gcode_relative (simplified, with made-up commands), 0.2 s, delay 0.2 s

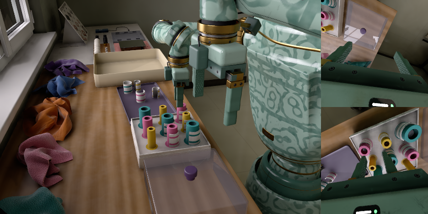R 448 -116 140, 0 0 -100, 26 97 0, 41. L 528 229 309, 0 0 -100, 0 100 0, 110. Base. Camera 774 638 552, -29 -83 -47, -94 34 -2

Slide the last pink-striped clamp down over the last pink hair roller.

T1 G91 G1 X7.5 Y-47.5 Z0.0 A-0.1 B-0.1 C-13.2 S50.0
